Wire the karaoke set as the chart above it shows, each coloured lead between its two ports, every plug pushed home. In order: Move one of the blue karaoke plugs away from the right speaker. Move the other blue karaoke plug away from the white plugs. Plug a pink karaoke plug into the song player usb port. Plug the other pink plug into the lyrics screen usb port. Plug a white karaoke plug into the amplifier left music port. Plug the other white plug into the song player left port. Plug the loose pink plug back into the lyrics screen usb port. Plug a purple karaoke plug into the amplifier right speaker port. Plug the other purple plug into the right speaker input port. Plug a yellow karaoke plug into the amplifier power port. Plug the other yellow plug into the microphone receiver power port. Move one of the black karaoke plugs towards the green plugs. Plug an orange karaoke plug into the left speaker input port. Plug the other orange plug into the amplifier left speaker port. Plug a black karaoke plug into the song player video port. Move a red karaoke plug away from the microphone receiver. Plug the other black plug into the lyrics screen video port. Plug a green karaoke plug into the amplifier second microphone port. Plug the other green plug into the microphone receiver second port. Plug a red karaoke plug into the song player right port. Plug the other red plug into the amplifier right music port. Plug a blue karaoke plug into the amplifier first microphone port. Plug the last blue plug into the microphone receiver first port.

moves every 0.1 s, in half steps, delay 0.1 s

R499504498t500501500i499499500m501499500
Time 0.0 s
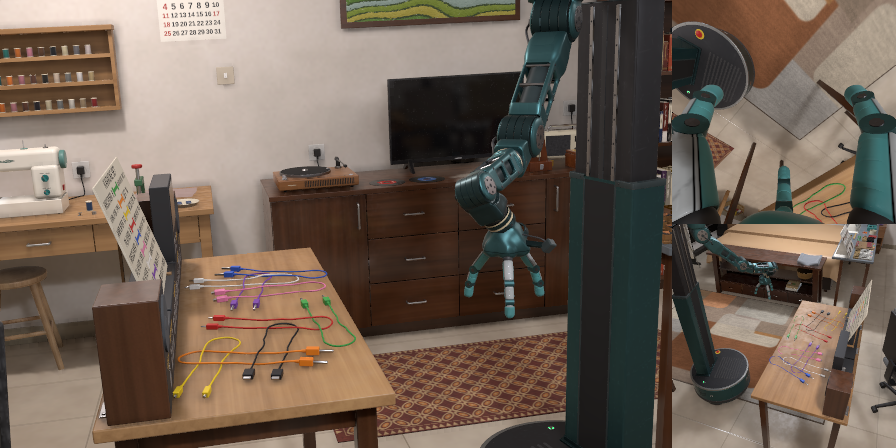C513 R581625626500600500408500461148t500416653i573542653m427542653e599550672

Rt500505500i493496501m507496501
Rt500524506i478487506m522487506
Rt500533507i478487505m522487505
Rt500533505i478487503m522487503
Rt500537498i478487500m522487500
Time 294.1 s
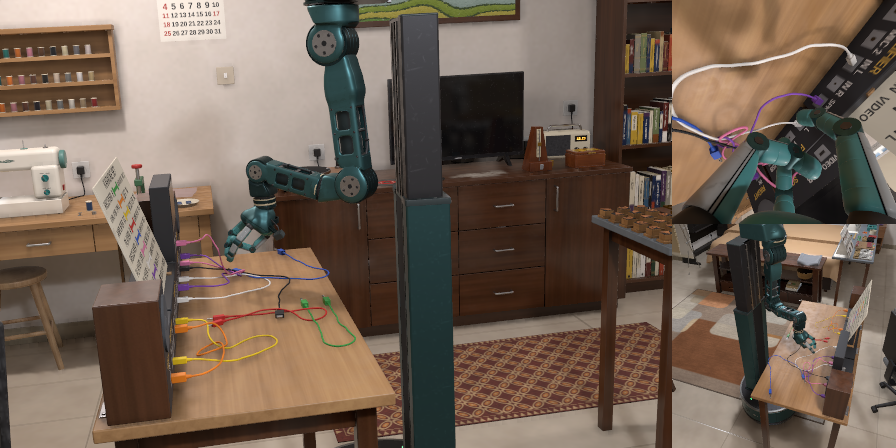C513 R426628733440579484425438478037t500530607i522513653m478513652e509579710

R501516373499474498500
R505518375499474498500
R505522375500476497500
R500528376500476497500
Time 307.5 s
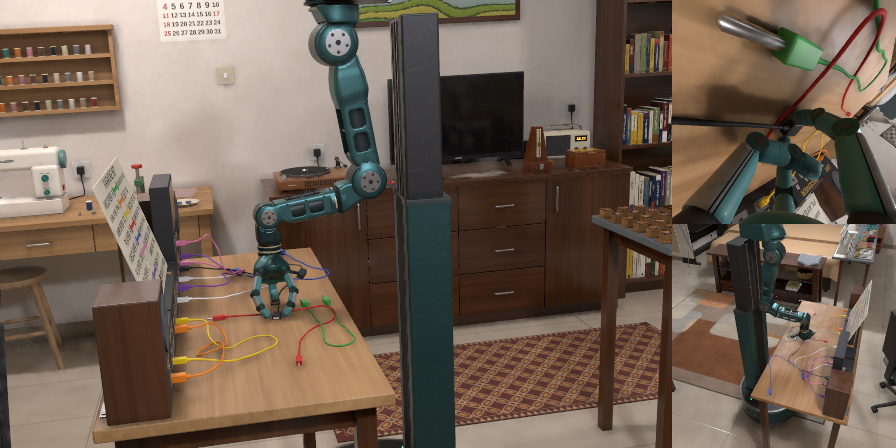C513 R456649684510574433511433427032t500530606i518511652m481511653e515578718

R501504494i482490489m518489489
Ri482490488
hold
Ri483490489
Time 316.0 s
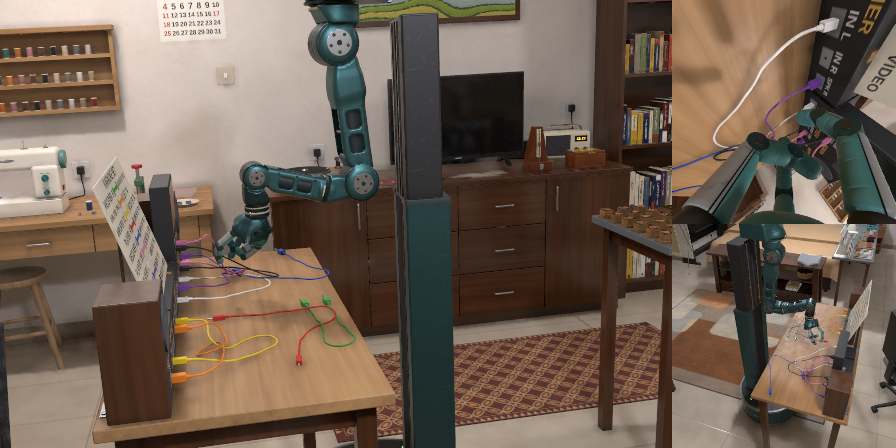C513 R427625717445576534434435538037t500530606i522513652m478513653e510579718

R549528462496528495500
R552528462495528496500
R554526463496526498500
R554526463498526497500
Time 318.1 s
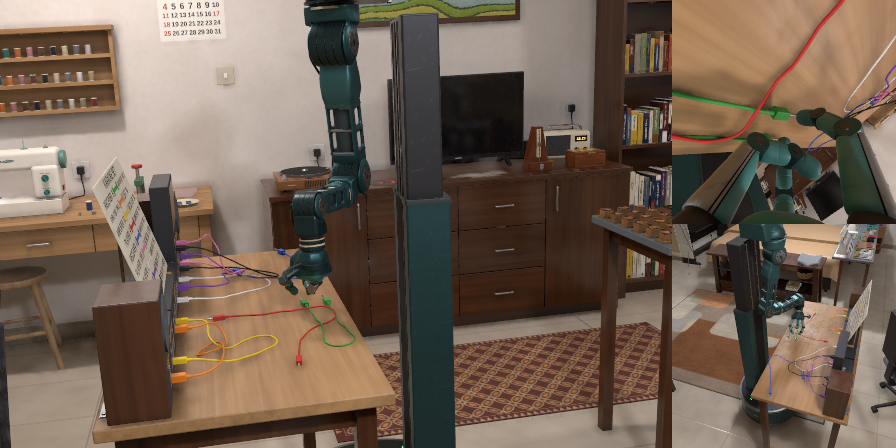C513 R474640694481582554474443578037t500530606i522513652m478513653e506578731

R503504498
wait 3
R500522497502502499500
R500538497
R500542497500502500500
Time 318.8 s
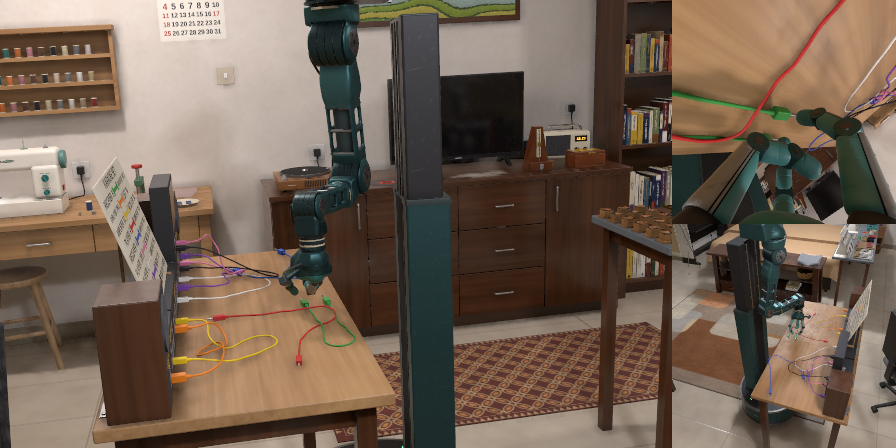C513 R474642695482582555474442578037t500530606i522513652m478513653e506578731

R500534497
R502522499
hold
hold
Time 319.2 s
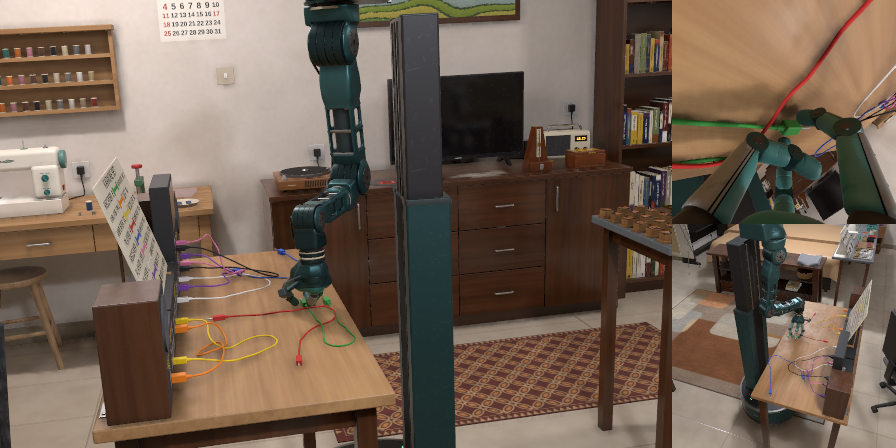C513 R474648695482582555475442578037t500530606i522513652m478513653e506578730

hold
Ri491495500m508495500
R502504496i483490494m517490493
Ri481489490m519489490
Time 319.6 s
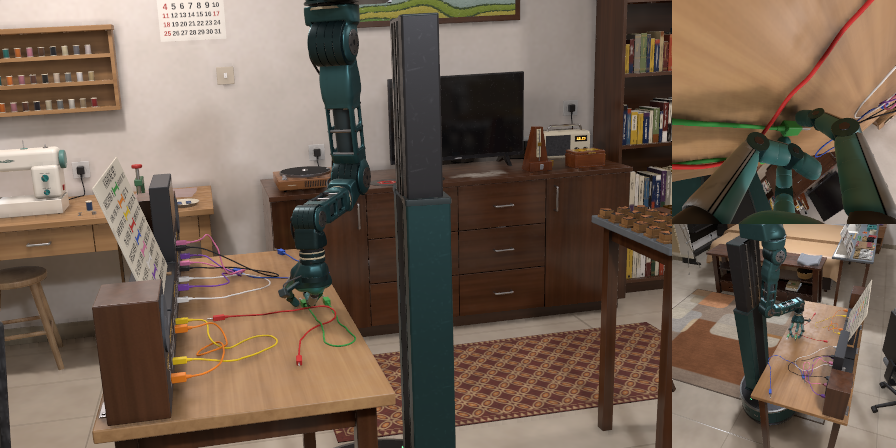C513 R474648695482582555475443578032t500530606i519511653m481511653e506578730

Ri482489488m518489488
Ri482490488m518490488
Ri482490488m518490488
hold
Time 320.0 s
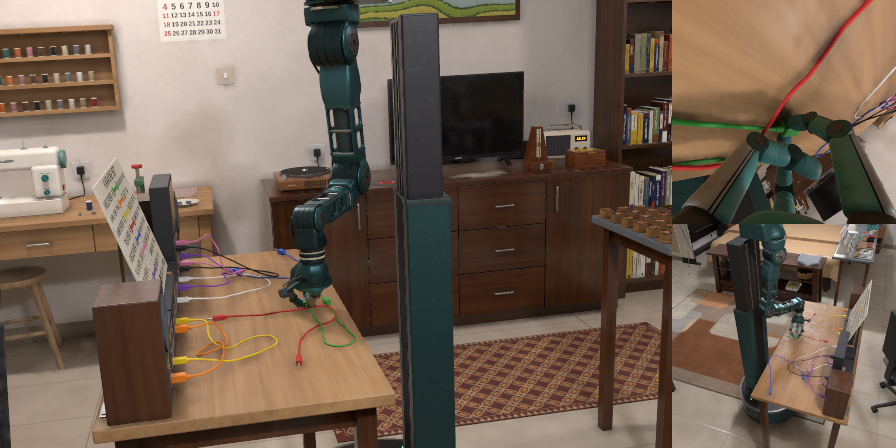C513 R474648695482582555475443578023t500530606i513508650m487507650e506578730

hold
Rt500500499
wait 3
R500480497
R496456498500498500500
R480454503500488500500
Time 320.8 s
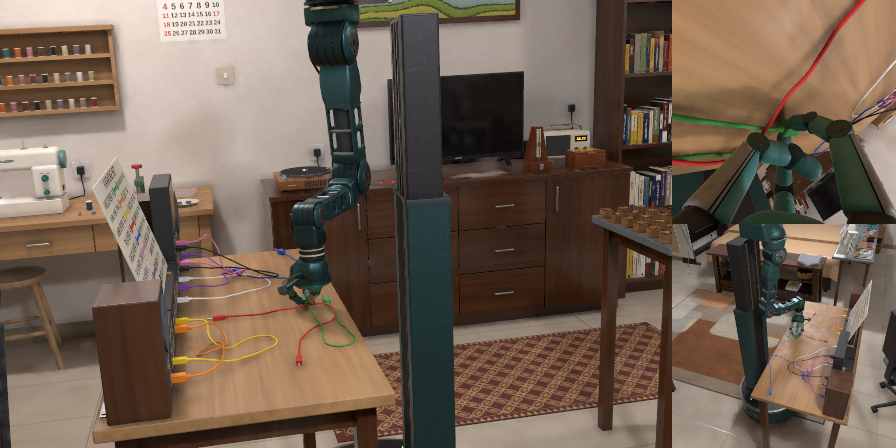C513 R474645695482582554475443578023t500530605i513507650m487507649e506578730

R462468508503476500500
R450482509503470500500
R446492507503468500500
R446498507503466500500
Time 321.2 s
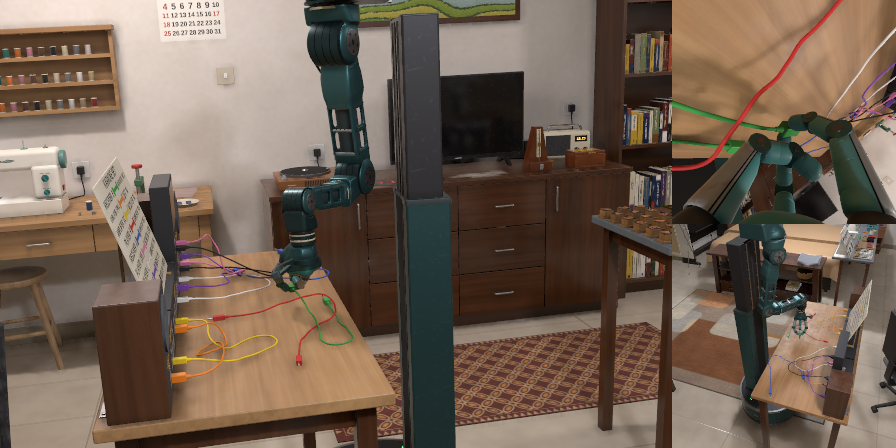C513 R465638697473582551462443573022t500530605i513507650m487507649e509578730

R446498507503464500500
R448496503501464502500
R450496502501464502500
R450498499501462502500
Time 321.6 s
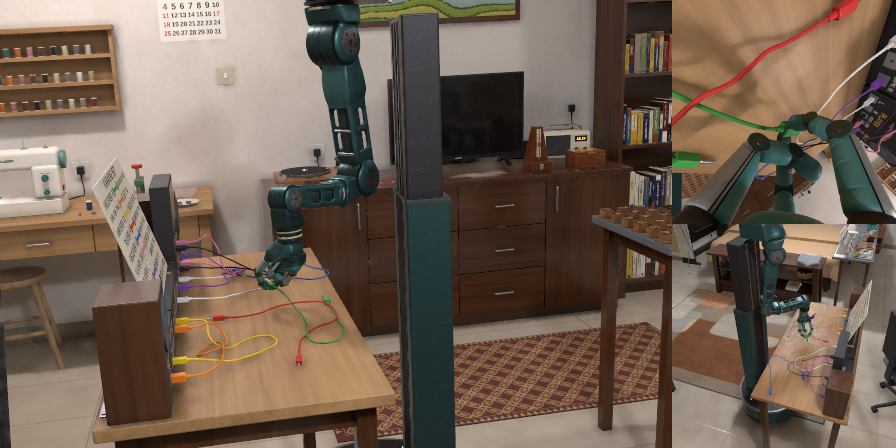C513 R453636699461581543445442560023t500530605i513507650m487507649e511578727

R450498499501462502500
R452496498501462502500
R452496496501462502500
R451498494501460502500
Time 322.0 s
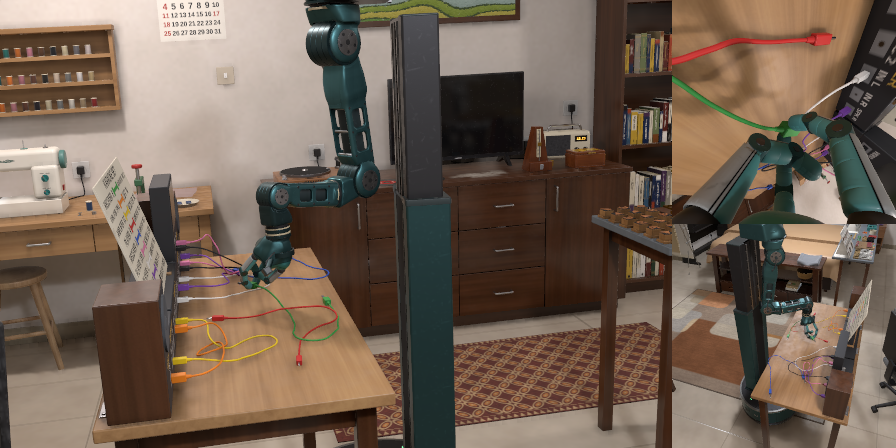C513 R442635699450581531431441542022t500529606i513507650m487507649e511578724

R451498491500458500500
R452500486500456500500
R452502476501454502500
R454504467502450503500
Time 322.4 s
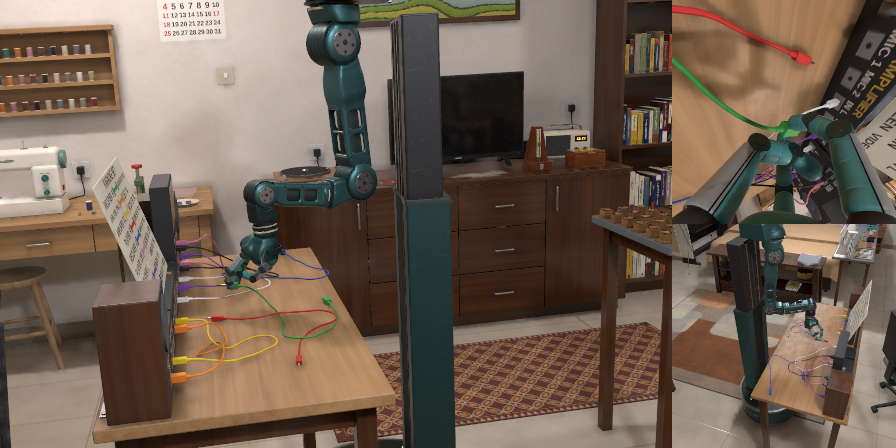C513 R431634697443581513421441519023t500530605i513507650m487507649e508579720

R455508459501448502500
R452518458501454502500
R447528462501462502500
R453532473500476500500
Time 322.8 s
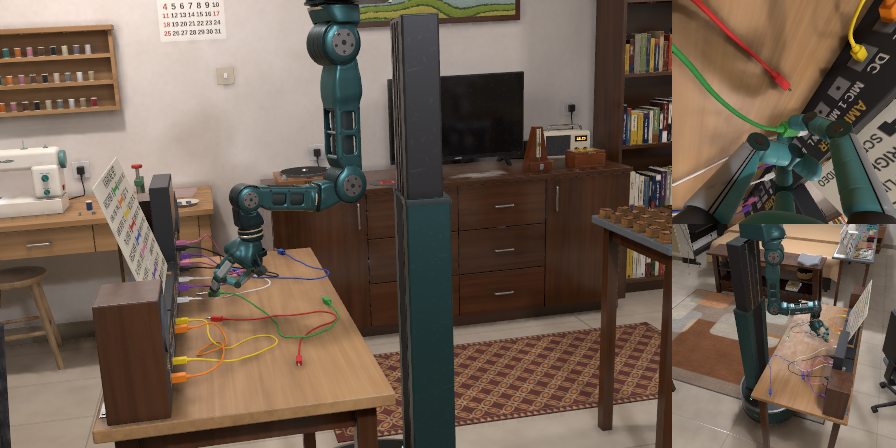C513 R421637689440580494421440491023t500530605i513507650m487507649e502580716

R463530483
R481520491
hold
hold
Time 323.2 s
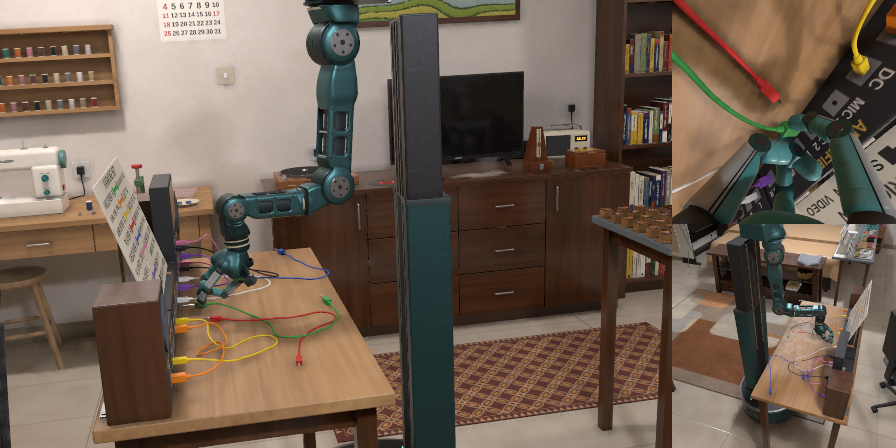C513 R414642686441580489421440486022t500530605i513507650m487507649e494579712

R502502496
hold
hold
R498502494
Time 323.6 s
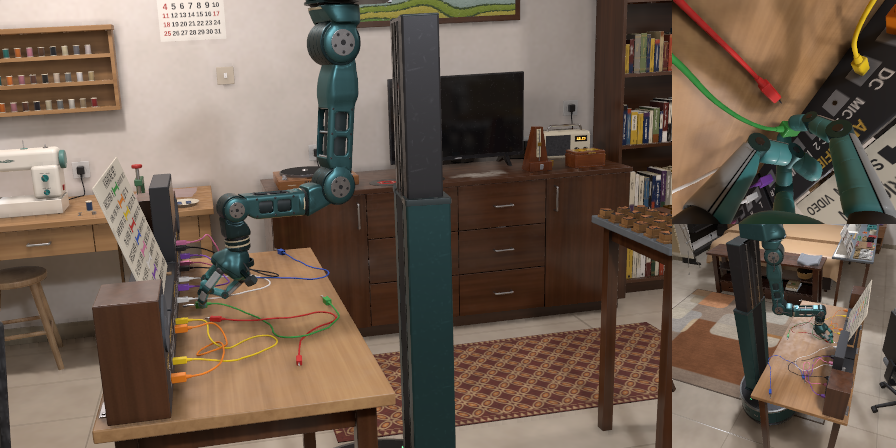C513 R415641686441580489421440486023t500530605i513507650m487507649e494579712

hold
R499504496
R500504497
hold
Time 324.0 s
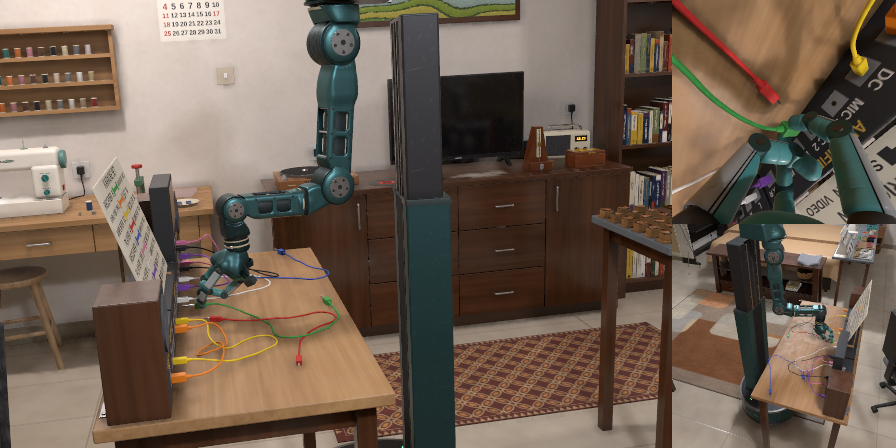C513 R414641686441580489421440486022t500529606i513507650m487507649e494579712

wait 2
R492502496
R484502495500498500500
R481502494
R482502493
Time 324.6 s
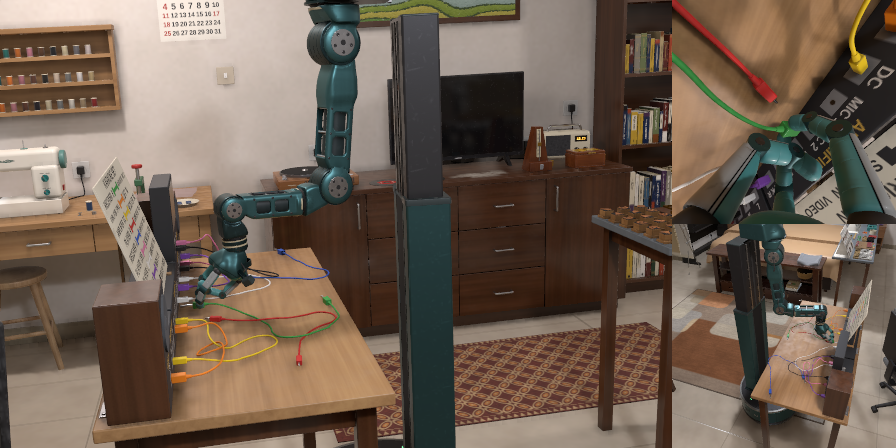C513 R413641686441580489421440485023t500530605i513507650m487507649e493579711

R477502492502500499500
R471502491
R471502491
R470500490
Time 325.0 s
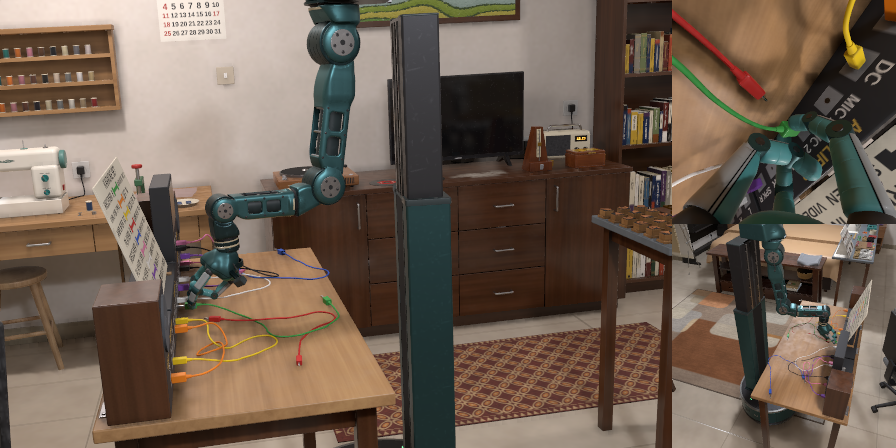C513 R408641685442581489421441485022t500529606i513507649m488507649e488579709

R471502491
R468500491
R466500490
R467502489
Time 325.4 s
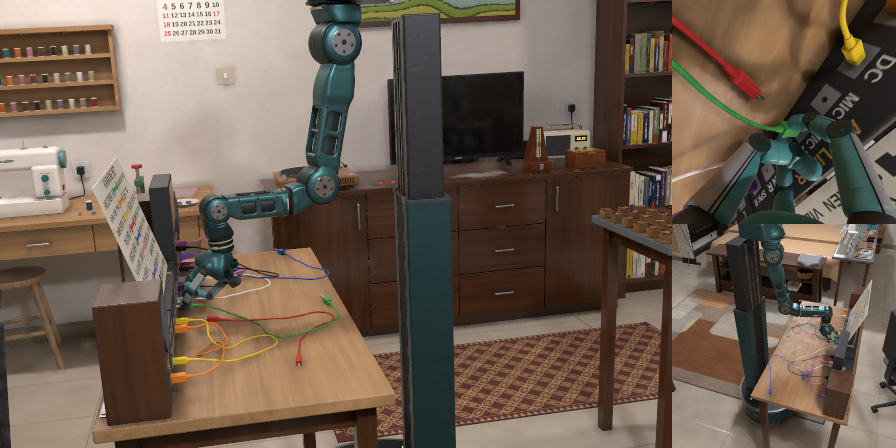C513 R405641685442581489421441484022t500530605i513507649m488507649e484578708

R473500490t500500501
R480500493
R487500492
R495500494
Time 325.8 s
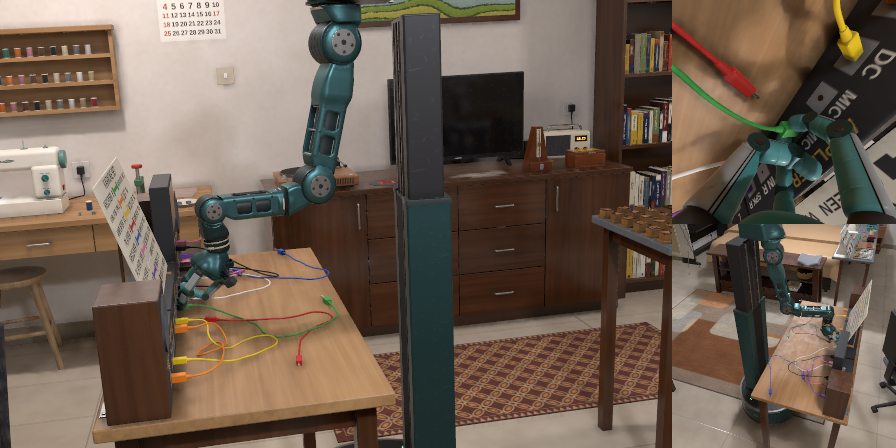C513 R403641684443581489420442484022t500530606i513507649m488507649e482578707

R502500496
R508502497
R509502498
hold
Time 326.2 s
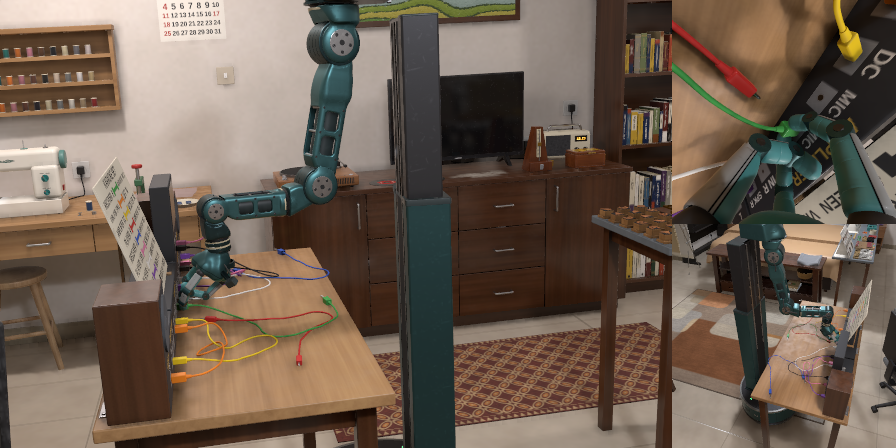C513 R403641684442580489421441485022t500530606i513508649m488507649e484578708

R508502497
hold
Ri499500497m501500497
Ri509505498m491505498
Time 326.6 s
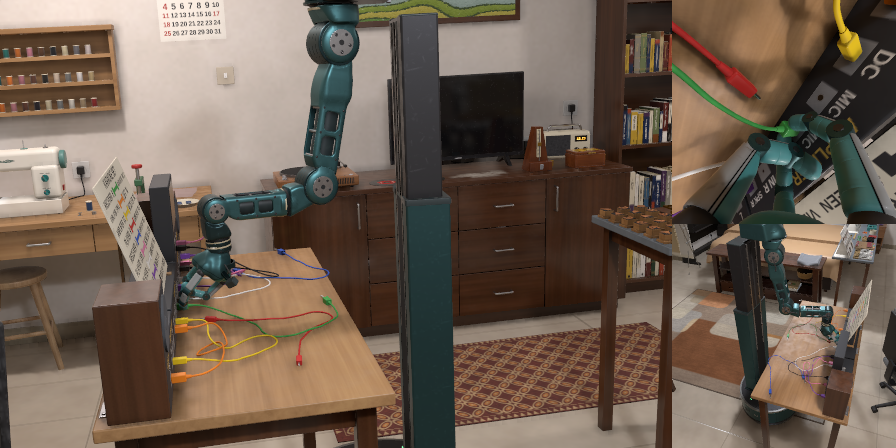C513 R404641684441580489421440485023t500530606i513508649m487507649e485578708

hold
Ri509505498m491505498
Ri507504502m492505502
Rt500500499i502501504m497502504
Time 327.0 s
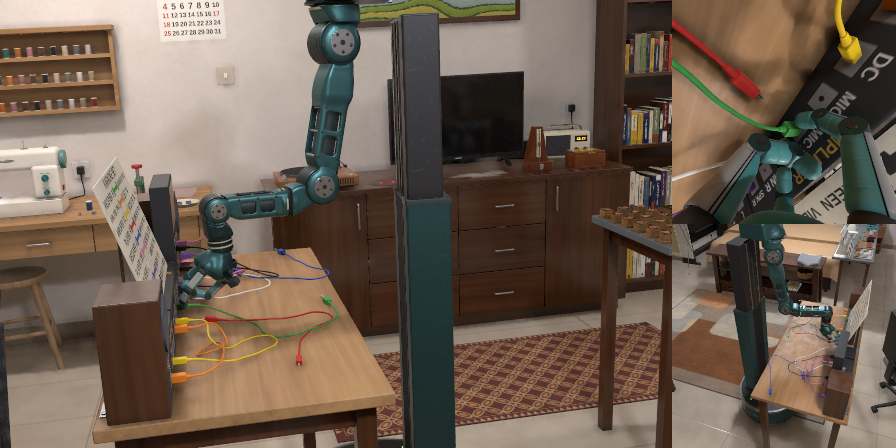C513 R405641684442580489421441485036t500530606i522513647m479512647e485578708

Ri498499504m501499504
Ri498499503m502499503
Ri498499502m502499502
hold
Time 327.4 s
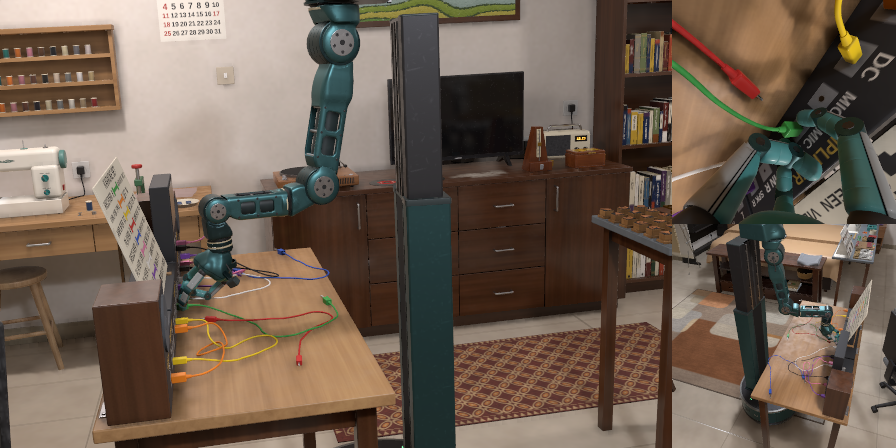C513 R405641684442580489421441485038t500530605i523513652m477513652e485578708

Rt500500501
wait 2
R510482500
R524462502500504500500
R550462503501514502500
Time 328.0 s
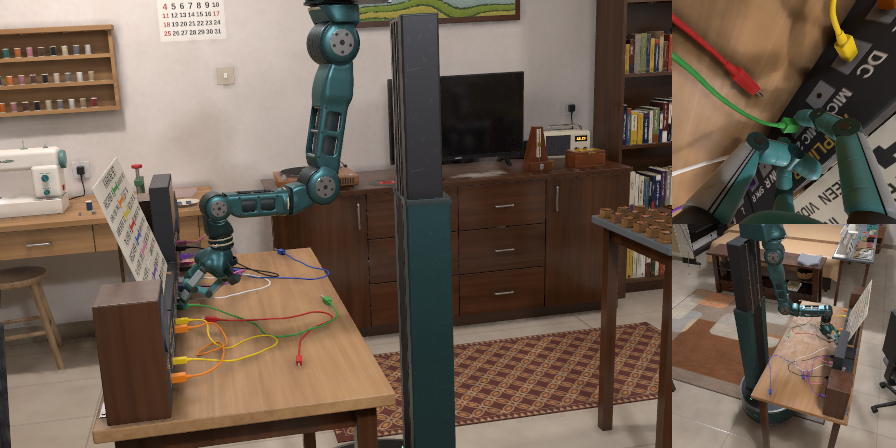C513 R405640685442580489421441485037t500530606i522513653m478513652e486578708

R570474504500526503500
R579488506500534503500
R579498506500538503500
R576504506501538502500
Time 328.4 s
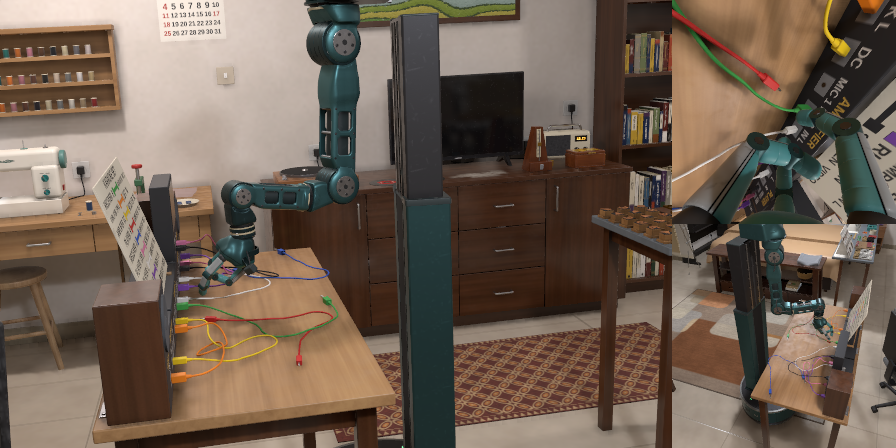C513 R420633687439579501421439501037t500530606i522513653m478513652e497580713

R575504504501536502500
R574504506500534503500
R572504507498534501500
R569504506500532500500
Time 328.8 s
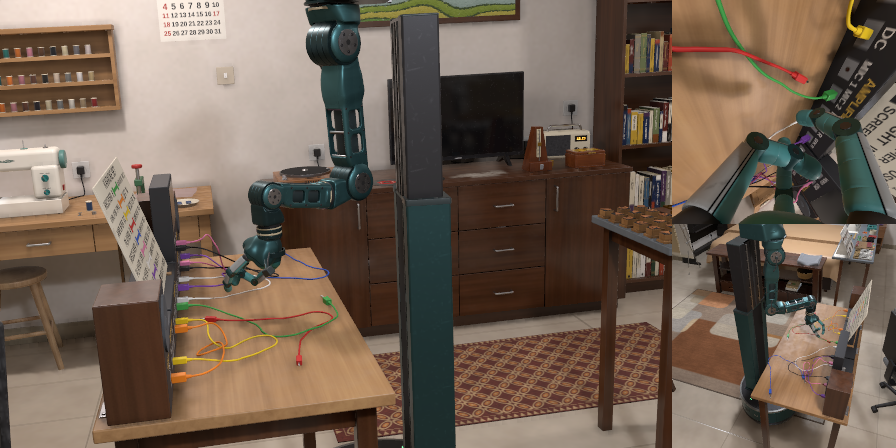C513 R436633689440578517425437521037t500530606i522513653m478513652e506579720

R568504505501530502500
R566504506501530502500
R564506505500530500500
R562508507500528500500
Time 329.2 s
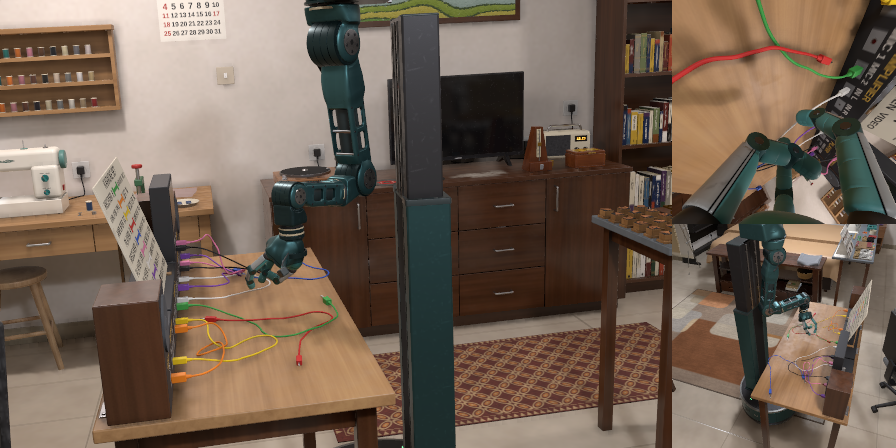C513 R448633691443577529431436535037t500530607i522513653m478513652e509578727

R561508505501528502500
R559510506501528502500
R558512505501530502500
R558514505502530499500
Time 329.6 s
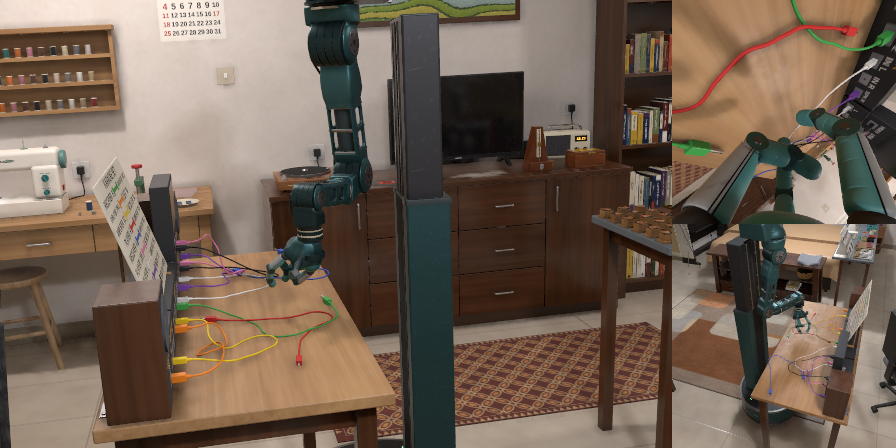C513 R463634694450576542442435549037t500530606i522513653m478513652e507577732

R558514505502530499500
R556518506503530500500
R556520506501530502500
R559522506500532500500
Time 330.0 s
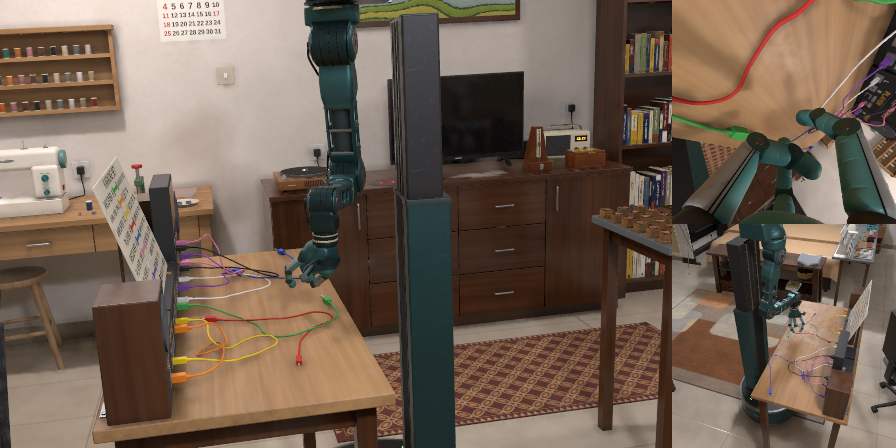C513 R475636696460575553455434560037t500530606i522513653m478513652e504577734

R559524506502532499500
R551524505502530499500
R541522502503526500500
R526516501500516500500
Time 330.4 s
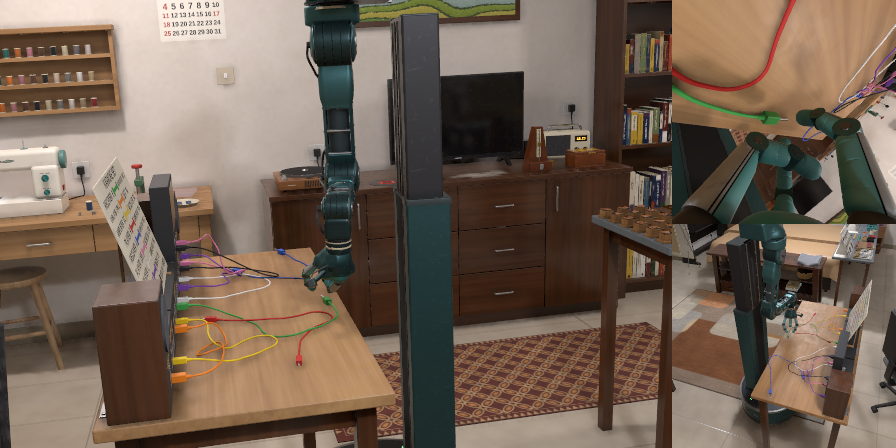C513 R485639697471575560467433567037t500530606i522513653m478513652e500577733

R512508499500506500500
hold
hold
hold
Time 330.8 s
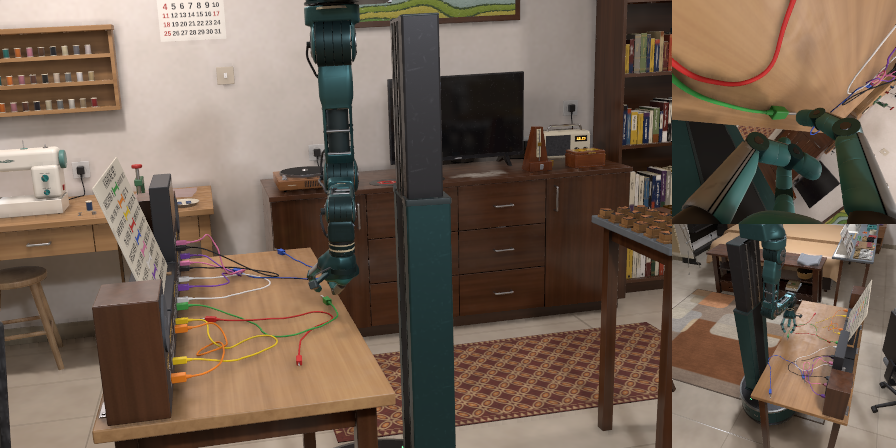C513 R488641698475574562473433569037t500530606i522513653m478513652e500578733

hold
R502506499
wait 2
R503506498
hold
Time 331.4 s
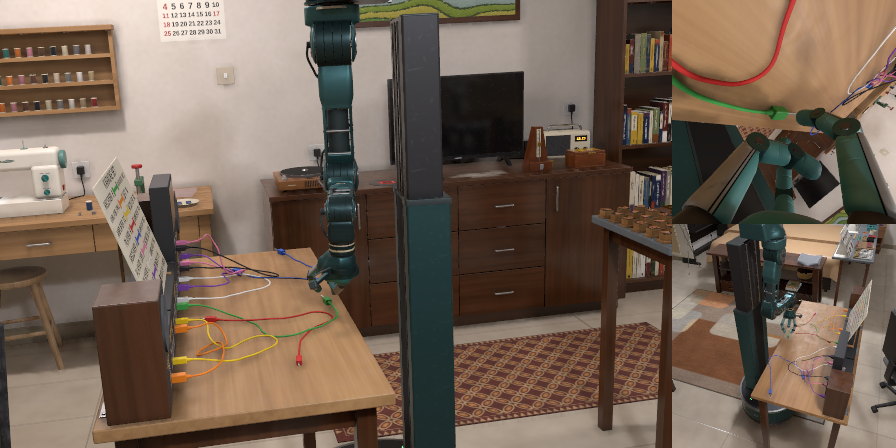C513 R488641698475574562472433569037t500530606i522513653m478513652e500578733

hold
R500522497500502500500
R499538498500504500500
R499542498500504500500
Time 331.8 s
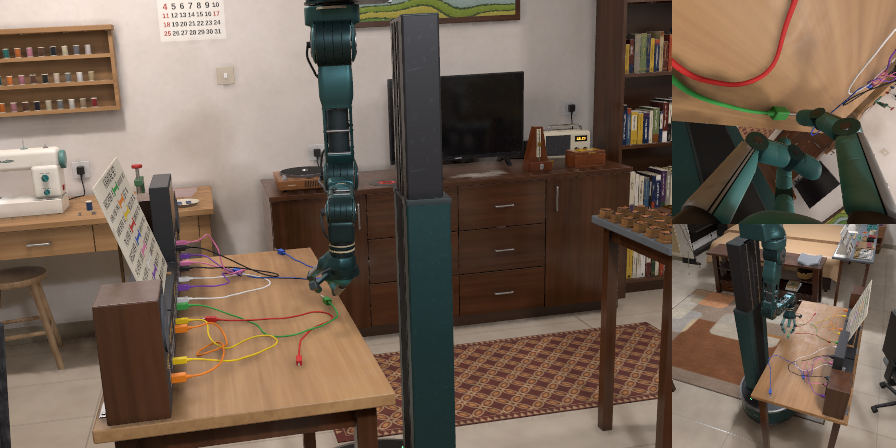C513 R488642698475574562473433569037t500530606i522513653m478513652e500578733

R500534497
R502522499
hold
hold
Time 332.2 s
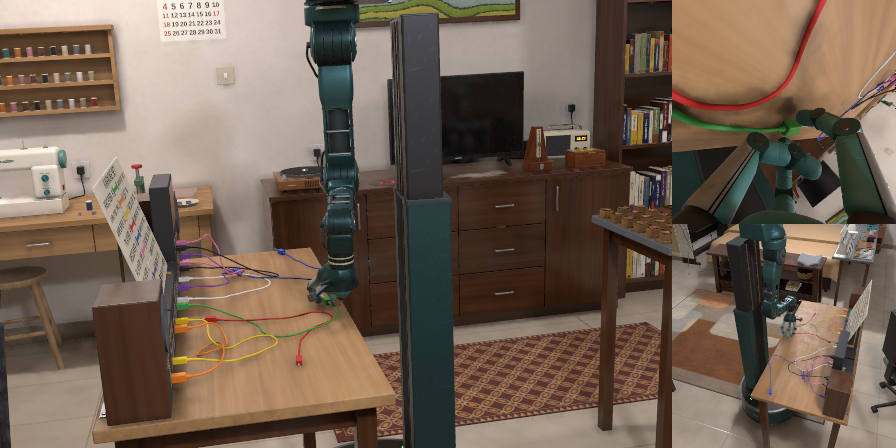C513 R488648698476574563474433569037t500530606i522513653m478513652e500578732

R502504496
Ri492495500m509495500
Ri483490493m517490494
Ri481489490m519489490
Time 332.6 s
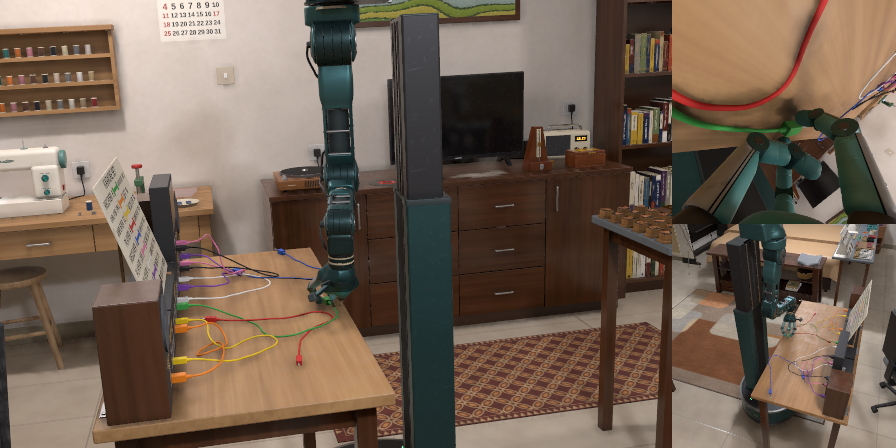C513 R488648698476574563474433570035t500530607i521512653m479512653e500578732

Ri482489489m518489489
Ri482490488m518490488
Rm518490488
Ri482490488
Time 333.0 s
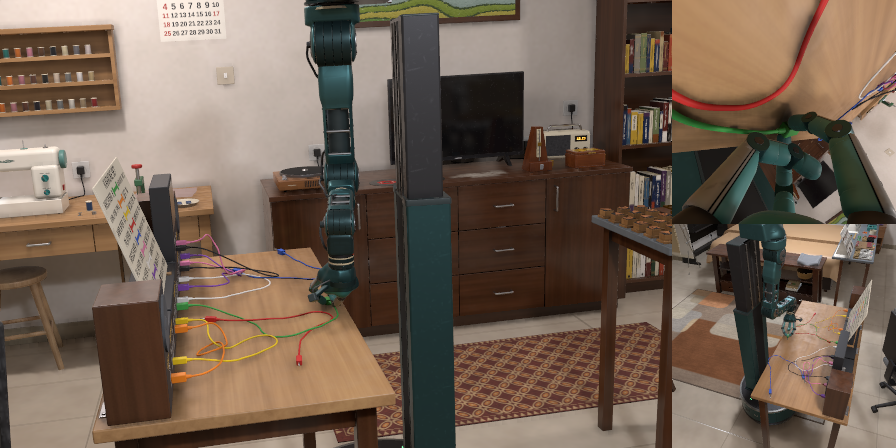C513 R488648698476574563474433570023t500530607i513507650m487508650e500578732

hold
Rt500500499
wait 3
R500482497
R498458494500498500500
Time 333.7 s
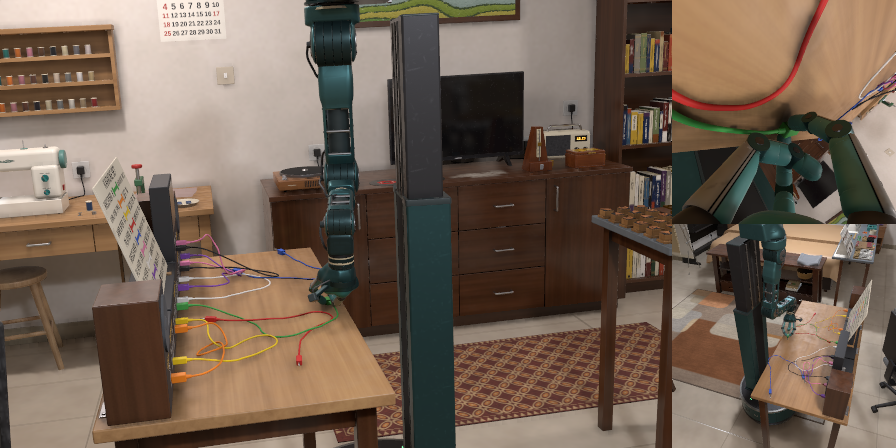C513 R488648698476574563474433570023t500530605i513507650m487507650e500578732

R483452473500486500500
R465458452503472500500
R450466432503462500500
R443476423501458502500
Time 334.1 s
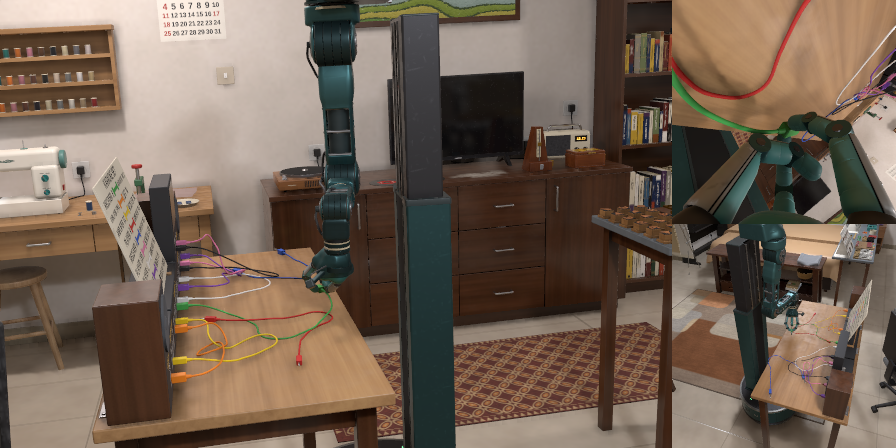C513 R483637692468574559465433565022t500530606i513507650m487507650e500578729

R440486418501454502500
R440490415501452502500
R439494411501452502500
R440498408501452502500
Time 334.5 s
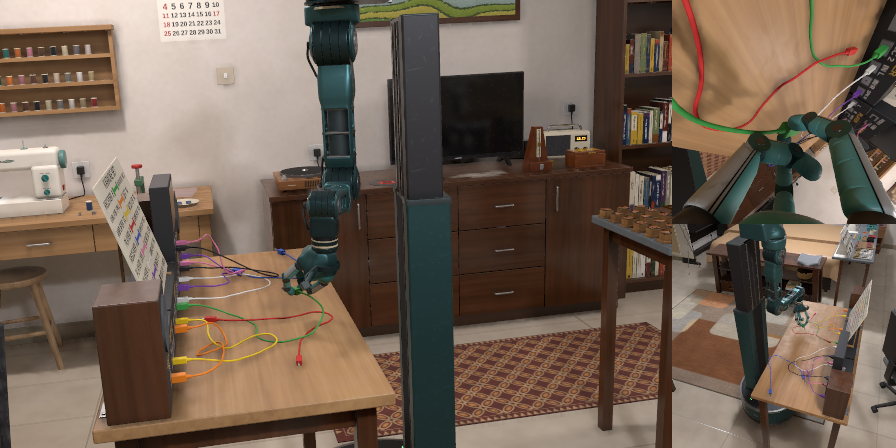C513 R469633674450574546446433550023t500530605i513507650m487507650e500580717

R440504408501452502500
R439508411501452502500
R440510418500452503500
R438510422500454503500
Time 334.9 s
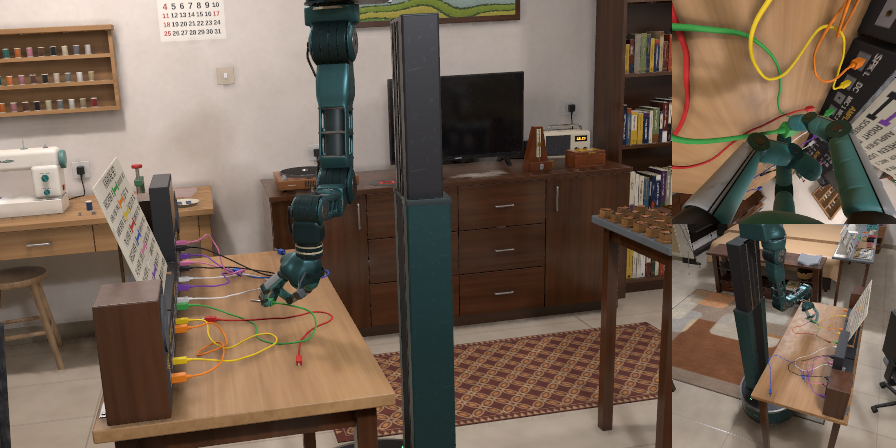C513 R456633656437573527433431528022t500530606i513507650m487507650e497579704

R436512430498456501500
R434512434500456500500
R434514437500456500500
R434516437498458501500
